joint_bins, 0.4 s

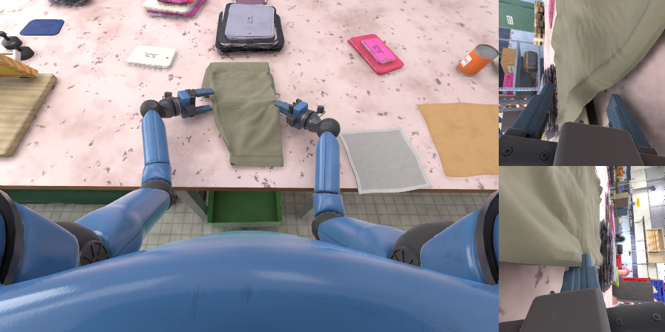R joints 6 10 92 61 -56 -153, 656 -116 61, 71 65 -27, 19 18 96, 3. L joints 14 25 71 68 -73 -167, 693 164 51, 54 -78 -32, -18 27 -95, 70. Torso joints 525. Base. Head 0 64. Camera 92 0 680, 43 0 -90, 0 -100 0

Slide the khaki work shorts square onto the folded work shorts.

128 128 128 128 128 128 0 122 136 113 131 130 121 191 128 128 128 128 128 128
